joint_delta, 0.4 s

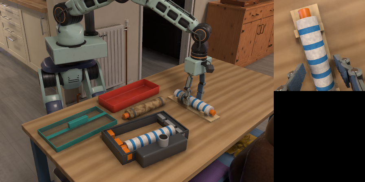R joints -29 62 13 57 -13 62 30, 571 371 50, 0 0 -100, 18 -98 0, 64. Torso joints 332. Base. Camera 1378 -304 611, -79 40 -46, 44 90 2

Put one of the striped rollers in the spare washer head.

R499506499501500493500467 B500500500
